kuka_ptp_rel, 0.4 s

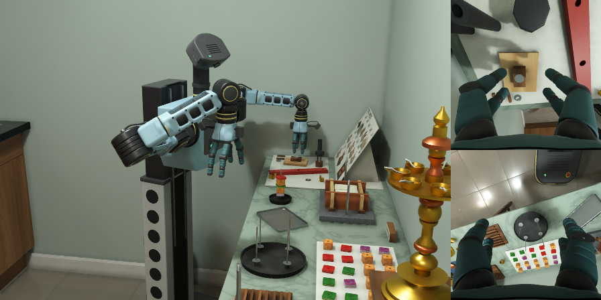R joints 133 83 -98 124 -64 116 137, 319 -327 295, 0 0 -100, 0 100 0, 112, tips 19 -66 131, 19 66 131, -19 66 131, -19 -66 131. L joints 89 121 -94 102 -90 85 -98, 230 610 88, 0 -1 -100, 19 -98 1, 59, tips 19 38 131, 19 -37 131, -19 -38 131, -19 38 131. Torso joints 646. Base. Camera 969 -1607 776, -43 85 -29, 89 45 0

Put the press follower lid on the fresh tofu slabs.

R: PTP_REL {A1 -0.03, A2 0.06, A3 -0.03, A4 0.12, A5 -0.04, A6 -0.07, A7 0.03}
L: PTP_REL {A1 0.53, A2 0.43, A3 -0.76, A4 -0.93, A5 -0.23, A6 -0.19, A7 -1.39}
L: GRIP(58.8)
